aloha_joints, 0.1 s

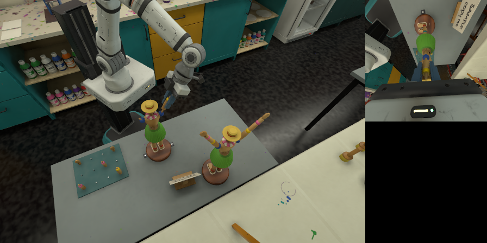R joints -4 16 104 -26 79 130, 494 -63 1088, -23 -45 -86, 89 -45 -1, 18. Torso joints 487. Base. Camera 843 -414 1662, -35 46 -82, 79 61 1
[-0.075, 0.277, 1.810, -0.452, 1.372, 2.275, 0.16, 0.487, 0.000, 0.000, 0.000]

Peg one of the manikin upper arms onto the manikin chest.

[-0.071, 0.282, 1.823, -0.455, 1.354, 2.278, 0.01, 0.487, 0.000, 0.000, 0.000]
